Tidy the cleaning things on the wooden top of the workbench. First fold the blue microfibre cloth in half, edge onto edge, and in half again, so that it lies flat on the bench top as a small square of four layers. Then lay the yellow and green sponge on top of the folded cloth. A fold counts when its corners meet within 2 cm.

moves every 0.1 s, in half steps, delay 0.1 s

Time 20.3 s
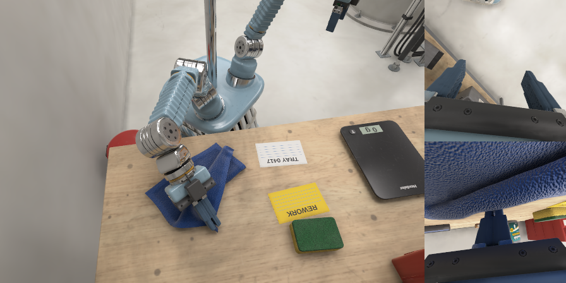C556 R493638284548564439579500562004e476624395 L613633472500600500561500579094e572613527

R498484502
R498476502
R500476502
hold
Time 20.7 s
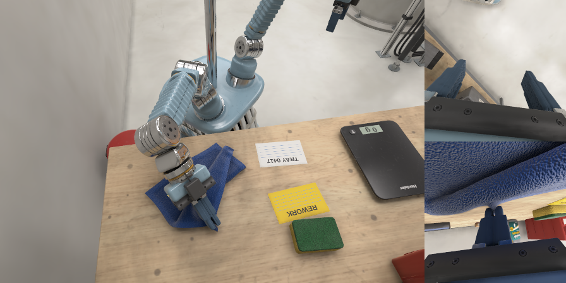C556 R493635284547564440579500562004e477626393 L613633471500600500561500579094e572613527

hold
R498494502
hold
hold
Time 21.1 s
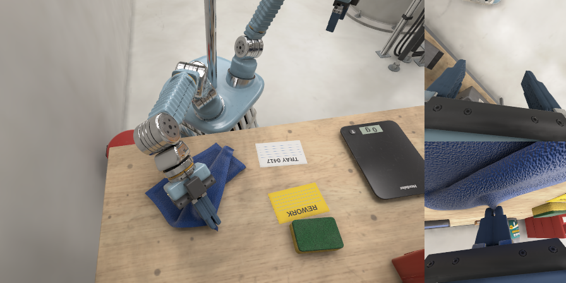C556 R493634284547564440579500562004e476626393 L613633471500600500561500579094e572613527

hold
hold
hold
R501496504
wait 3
R493472506495500495500
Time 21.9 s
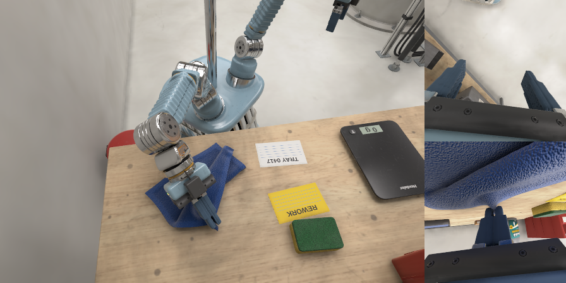C556 R493634284547564440579500562004e477626393 L613633471500600500561500579094e572613527

R484448509490500492500
R465434519488500490500
R450436525488500490500
R433450530491500494500
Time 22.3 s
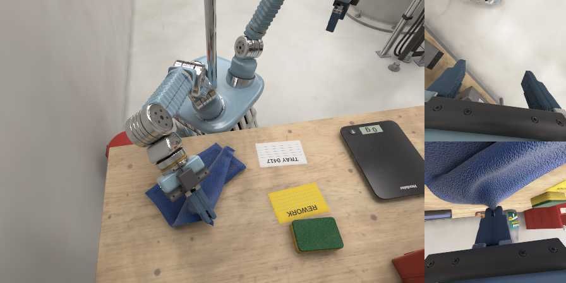C556 R488625286550558436579500562004e472624395 L613633471500600500561500579094e572613527

R425470534
R424496536504500501500
R427520533509500506500
R448542523512500510500
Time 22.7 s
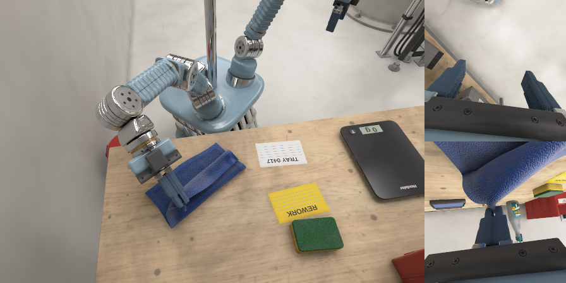C556 R473621293551557435579500562004e466623398 L613633472500600500561500579094e572613527

R468550515513500512500
R487534509510500508500
hold
hold
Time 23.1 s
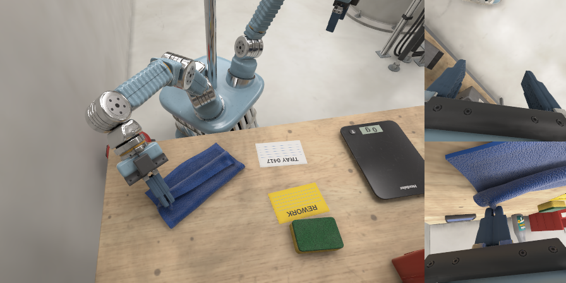C556 R468629295548564439579500562004e466623399 L613633471500600500561500579094e572613527

hold
R495506505
R491516506
R493524507
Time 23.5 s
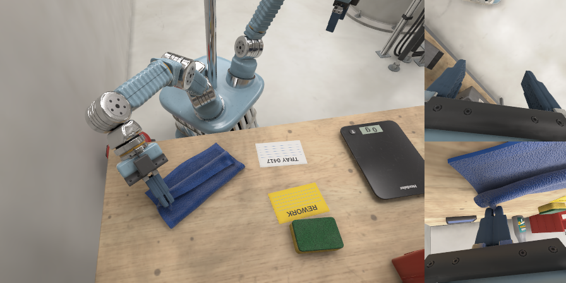C556 R467631295547564440579500562004e466622400 L613633471500600500561500579094e572613527

R497524505500500500510
R499514504500500500508
R498502502500500500516
R499496504
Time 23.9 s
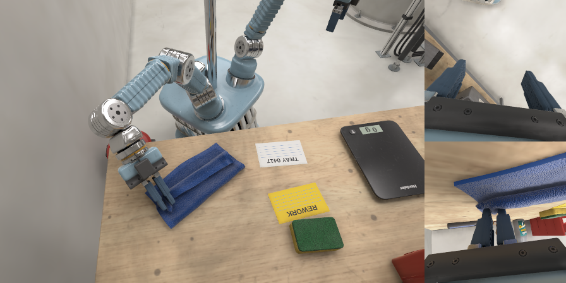C556 R466635296547564440579500562012e465621403 L613633471500600500561500579094e572613527

R497494507500500500511
R491494514
R486494521
R479492529
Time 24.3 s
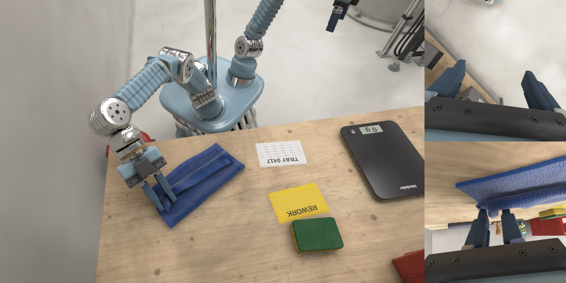C556 R465635297547564440579500562024e465620404 L613633471500600500561500579094e572613527

R476486533
R471480539
R464470546
R456460556
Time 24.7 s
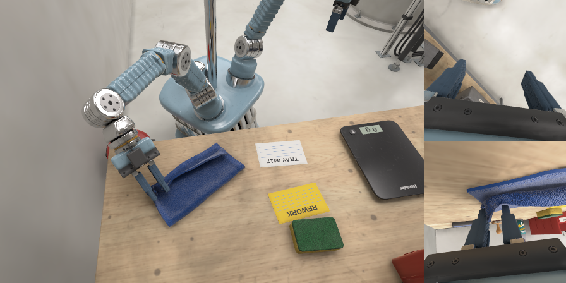C556 R461633303548564440579500562024e462618409 L613633471500600500561500579094e572613527

R455454560
R470466543
hold
hold
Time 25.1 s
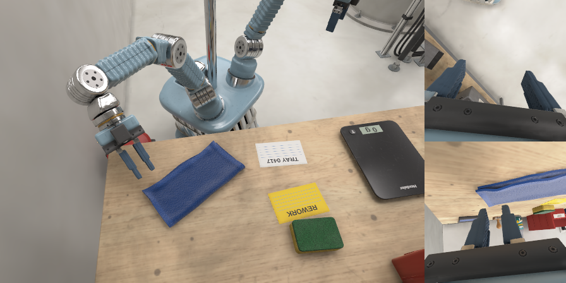C556 R453626313547564440579500562024e458616415 L613633472500600500561500579094e572613527

hold
hold
R508500480504500501516
R519506455510500500500
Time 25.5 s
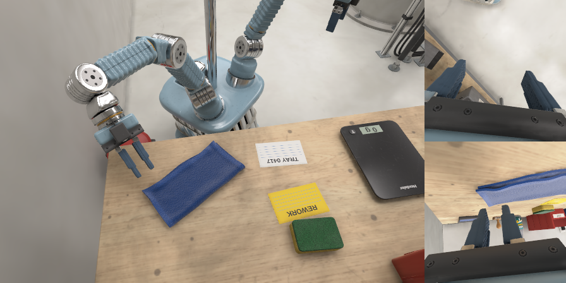C556 R453626313547564440579500562024e459617413 L613633471500600500561500579094e572613527

R531524434515500501500
R531536432514498499500
R523540452510498500500
R511540475
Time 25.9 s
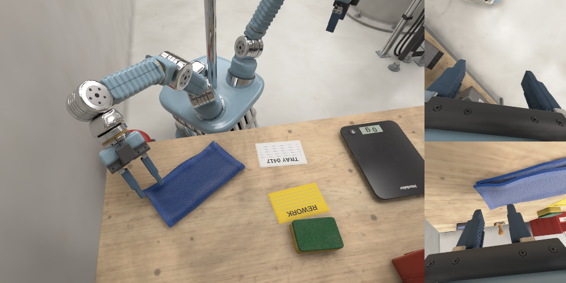C556 R458632300547570447578494562040e463627394 L613633471500600500561500579094e572613527

R505528495e517492505
R500522500
R500512500
hold
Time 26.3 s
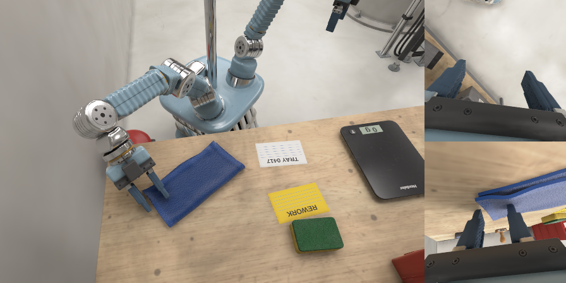C556 R459638298548571448578493562040e465626395 L613633472500600500561500579094e572613527

hold
R503502504
R505502505500500500493
R506502507
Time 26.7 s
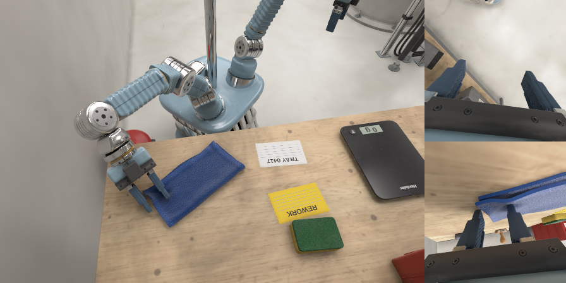C556 R460638298548570447578493562037e465625396 L613633472500600500561500579094e572613527

R506502507500500502489
R507502507
R506504507502500502490
R507502507502500500490
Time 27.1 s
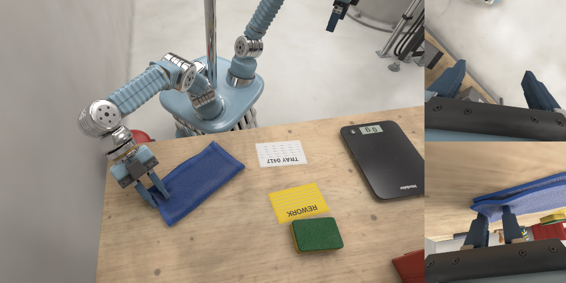C556 R461638300548570447578493562016e466623398 L614633472500600500561500579094e572613527

R505504505500500502493
R506504507500500502500
R505504505500500502495
R505504503502500502495
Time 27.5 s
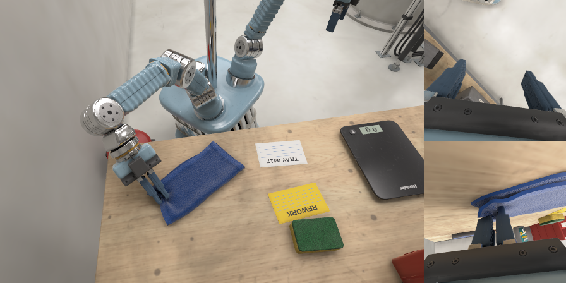C556 R462638301548570447578493562007e466622400 L613633472500600500561500579094e572613527

R502502502
hold
R502500502
R500496502
